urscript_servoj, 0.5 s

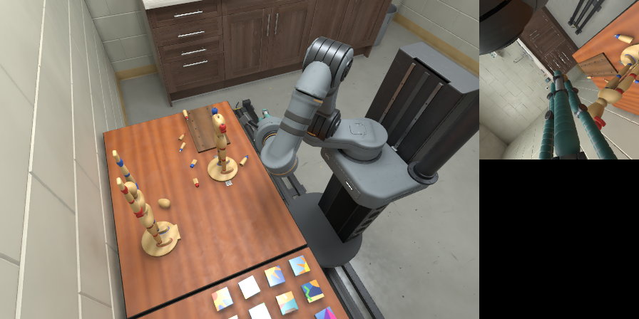R joints 28 -61 16 127 -73 119 -161, 343 -170 290, -31 -85 -42, -1 44 -90, 21. Torso joints 692. Base. Camera 668 411 920, -23 -56 -79, -93 37 0
servoj([0.4825, -1.0668, 0.2747, 2.2108, -1.2804, 2.0765, -2.8068])
rq_move(214)
set_torso([0.692])
set_base([0.000, 0.000, 0.0000])

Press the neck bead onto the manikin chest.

servoj([0.3618, -0.8961, 0.4714, 2.0985, -1.8097, 2.2046, -2.8444])
rq_move(218)
